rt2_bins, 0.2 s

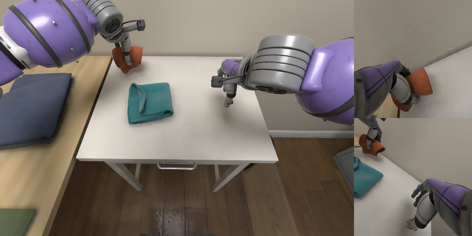R 493 -131 880, 9 0 -100, 100 0 9, 49, tips 9 9 124, 21 84 126, 4 62 125, -12 78 122. L 686 176 853, 1 0 -100, -98 -21 -1, 30, tips 15 -24 125, 21 -71 126, 4 -67 125, -13 -64 122. Base. Head 0 56. Camera 180 0 1216, 56 0 -83, 0 -100 0

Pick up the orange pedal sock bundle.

0 128 128 128 128 128 128 126 128 128 128 128 128 128 128 128 128 128 128 128 103 118 147 128 126 113 183 128 128 128 128 128 128 128 129 129 128 128 128 128 128 128 128 128
